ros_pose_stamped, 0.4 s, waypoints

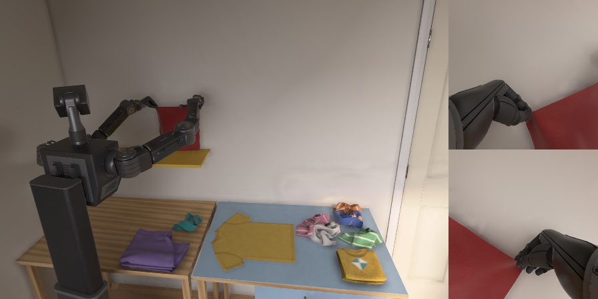R 809 -189 1462, 66 29 -70, 70 12 71, 0, tips 12 39 105, 18 43 106, 3 38 105, -10 38 102, -23 40 92. L 764 61 1461, 69 -39 -61, -70 -12 -71, 0, tips 11 -34 105, 17 -41 105, 4 -39 106, -11 -38 102, -23 -40 92. Base. Camera -928 -1002 1906, 87 33 -36, 33 -94 -5
right_pose: {position: {x: 0.8093, y: -0.1887, z: 1.4622}, orientation: {x: 0.569, y: 0.724, z: 0.343, w: 0.183}}
right_gripper: {position: 0.0000}
right_thumb: {thumb_x: 0.0116, thumb_y: 0.0393, thumb_z: 0.1046}
right_index: {index_x: 0.0182, index_y: 0.0431, index_z: 0.1057}
right_middle: {middle_x: 0.0035, middle_y: 0.0383, middle_z: 0.1054}
right_ring: {ring_x: -0.0101, ring_y: 0.0381, ring_z: 0.1025}
right_little: {little_x: -0.0232, little_y: 0.0399, little_z: 0.0915}
left_pose: {position: {x: 0.7644, y: 0.0613, z: 1.4612}, orientation: {x: -0.620, y: 0.649, z: -0.421, w: 0.128}}
left_gripper: {position: 0.0000}
left_thumb: {thumb_x: 0.0111, thumb_y: -0.0339, thumb_z: 0.1050}
left_index: {index_x: 0.0174, index_y: -0.0410, index_z: 0.1050}
left_middle: {middle_x: 0.0039, middle_y: -0.0389, middle_z: 0.1059}
left_ring: {ring_x: -0.0107, ring_y: -0.0383, ring_z: 0.1017}
left_little: {little_x: -0.0230, little_y: -0.0397, little_z: 0.0921}
base: {forward: 0.0000, left: 0.0000, turn_left: 0.000}

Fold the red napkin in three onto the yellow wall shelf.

right_pose: {position: {x: 0.7964, y: -0.1876, z: 1.4328}, orientation: {x: 0.569, y: 0.725, z: 0.344, w: 0.182}}
right_thumb: {thumb_x: 0.0143, thumb_y: 0.0571, thumb_z: 0.0982}
right_index: {index_x: 0.0170, index_y: 0.0337, index_z: 0.1020}
right_middle: {middle_x: 0.0035, middle_y: 0.0337, middle_z: 0.1032}
right_little: {little_x: -0.0227, little_y: 0.0404, little_z: 0.0912}
left_pose: {position: {x: 0.7553, y: 0.0581, z: 1.4306}, orientation: {x: -0.621, y: 0.649, z: -0.420, w: 0.127}}
left_thumb: {thumb_x: 0.0139, thumb_y: -0.0519, thumb_z: 0.0978}
left_index: {index_x: 0.0167, index_y: -0.0326, index_z: 0.1016}
left_middle: {middle_x: 0.0039, middle_y: -0.0335, middle_z: 0.1024}
left_little: {little_x: -0.0227, little_y: -0.0404, little_z: 0.0921}
